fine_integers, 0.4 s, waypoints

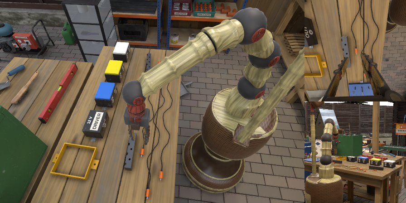R 395 494 1031, -2 7 -100, -94 -35 0, 46. Base. Camera 154 783 1776, 31 -52 -80, -88 -48 -2
39521,49444,103142,-25409,17609,952,4597,0,0,0

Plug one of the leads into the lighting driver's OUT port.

39453,49318,95975,-25412,17615,1023,4597,1,3,1
